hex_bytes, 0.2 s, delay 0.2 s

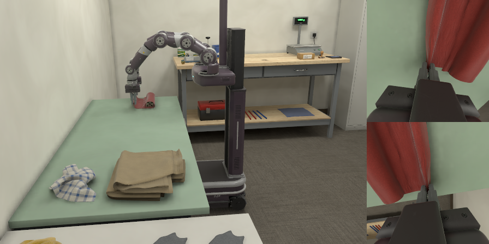R -365 563 2324, -1 100 0, -100 -1 -9, 8. L -345 568 2095, 1 100 0, 100 -1 8, 8. Base. Camera 759, -1 32 95, 100 2 0

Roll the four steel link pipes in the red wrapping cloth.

803791772800800800ECA80886B790800800800EAF800800800
